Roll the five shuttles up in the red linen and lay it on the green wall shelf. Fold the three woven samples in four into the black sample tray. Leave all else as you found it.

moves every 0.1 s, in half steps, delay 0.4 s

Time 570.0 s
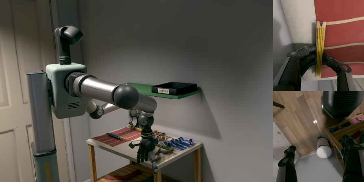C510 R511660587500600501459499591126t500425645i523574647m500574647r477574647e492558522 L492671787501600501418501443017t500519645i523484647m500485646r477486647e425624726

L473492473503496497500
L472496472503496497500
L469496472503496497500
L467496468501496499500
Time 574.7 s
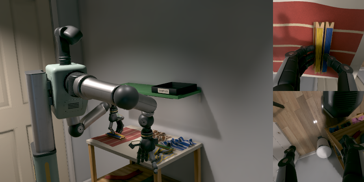C510 R511660586500600501459499591126t500425645i523574647m500574647r477574647e492558522 L457667751503600503426504433029t500525644i523477647m500479646r477478647e399639687

Lt500496500
hold
hold
hold
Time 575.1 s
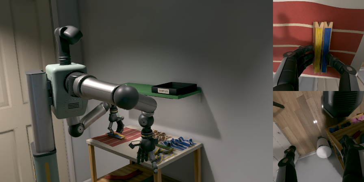C510 R511660586500600501459499591126t500425645i523574647m500574647r477574647e492558522 L457667751503600503426504433036t500530645i523476647m500477646r477476647e399639686

hold
L497492500503500497500
L496482502507498493500e486502495
L494474500509496487500e470502492
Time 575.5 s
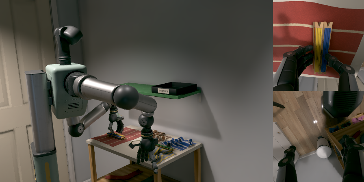C510 R511660586500600501459499591126t500425645i523574647m500574647r477574647e492558522 L457667751503600503426505433032t500526645i523476647m500477646r477476647e399639686

L490472499515498484500e460502485
L484474497516500482500e447502479
L481478491516500482500e437500478
R499498501 L478480491517500481500e433496472
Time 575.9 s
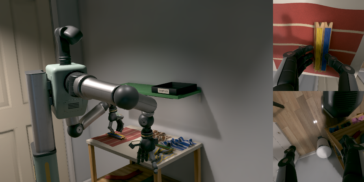C510 R511660586500600501459499591126t500425645i523574647m500574647r477574647e492558522 L457664751508599508428511432032t500526644i523476647m500477646r477476647e396639685

L477482493517500481500e436492466
L480486493516498482500e437488468
L481488494516498482500e434486475
L483490498515500484500e430486488
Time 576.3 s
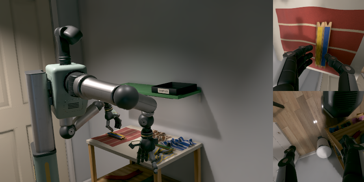C510 R511660586500600501459499591126t500425645i523574647m500574647r477574647e492558522 L453659749522595521430530435032t500526644i523476647m500477646r477476647e382639680

L486492498512500487500e435486501
L490494496509500490500
L493496499507500493500
hold
